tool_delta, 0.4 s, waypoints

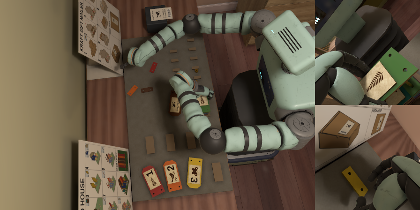R -172 1212 714, 0 100 1, -22 -1 98, 20, tips 13 17 91, 14 61 92, 5 37 62. L 149 1154 466, 3 100 0, -99 3 -11, 56, tips 13 -5 104, 18 -74 105, 4 -74 105. Base. Camera 1248, -4 93 35, 100 5 0

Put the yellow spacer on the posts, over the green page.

R514519506500501519499t500500500i500500500m500500499 L487501500500500500485t500491500i500506500m500502500 B500500500
